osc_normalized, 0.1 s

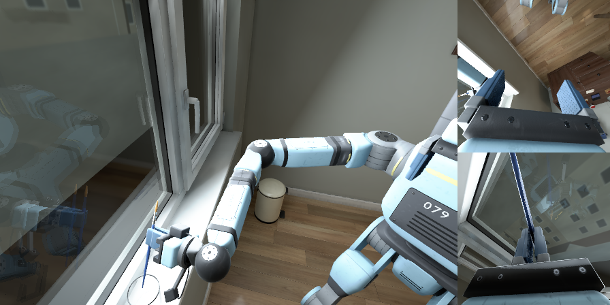R 814 -414 221, 50 -85 -16, 77 36 52, 8. L 429 -56 492, 0 0 -100, 0 100 0, 94. Camera 855 -43 702, -47 -69 -55, -84 54 5

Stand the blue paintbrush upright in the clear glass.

[0.006, 0.002, -0.038, 0.000, 0.000, 0.000, 1.00, 0.000, 0.000, 0.000, 0.000, 0.000, 0.000, -1.00]
